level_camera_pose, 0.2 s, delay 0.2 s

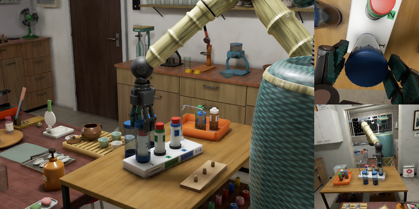R -63 532 1453, -1 100 -1, 65 0 -76, 71. Base. Camera 1616, 0 29 96, 100 1 0
R484633613499600499565500424071 B500500500

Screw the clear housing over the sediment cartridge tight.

R485634614501600500586499449071
